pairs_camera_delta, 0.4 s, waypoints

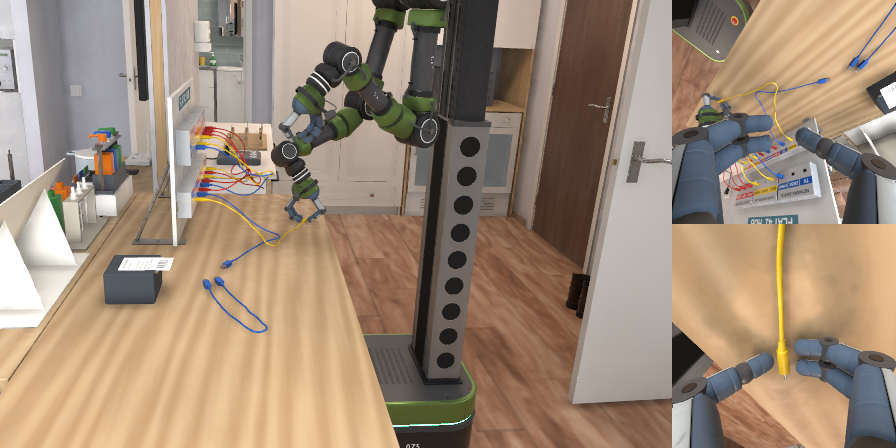R -103 -8 2015, -4 91 41, -97 -14 22, 20, tips 0 -18 128, 12 18 130, -12 19 130. L -99 -209 1559, -29 81 51, -69 20 -70, 22, tips 0 20 130, 12 -19 131, -12 -19 131. Base. Camera 1429, 5 -95 -31

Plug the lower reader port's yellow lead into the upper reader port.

R: position x=-1 y=+2 z=+1 rotation rx=+0.1 ry=+0.0 rz=+0.2 grip=-6 thumb thumb_x=+0 thumb_y=+3 thumb_z=+2 index index_x=+0 index_y=-4 index_z=+0 middle middle_x=+0 middle_y=-4 middle_z=+0 | L: position x=-1 y=+0 z=+0 thumb thumb_x=+0 thumb_y=+0 thumb_z=+0 index index_x=+0 index_y=+0 index_z=-1 middle middle_x=+0 middle_y=+0 middle_z=+1 | base forward=+0 left=+0 turn_left=+0.0
